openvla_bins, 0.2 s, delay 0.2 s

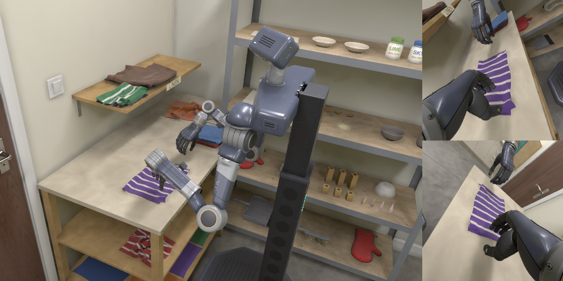R -117 50 1778, -23 83 51, -60 29 -74, 40, tips 15 20 124, 21 74 125, 4 75 125, -13 75 122, -28 77 109. L -209 184 1536, -11 83 55, -2 55 -84, 42, tips 15 -19 124, 21 -75 125, 4 -75 125, -12 -76 121, -28 -78 109. Base. Camera 1837, 7 -86 -50

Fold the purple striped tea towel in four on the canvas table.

117 126 130 129 121 121 105 128 128 128 128 128 128 128 128 128 128 128 128 128 128 128 135 118 142 130 107 115 118 128 128 128 128 128 128 128 128 128 128 128 128 128 128 128 128 128 128
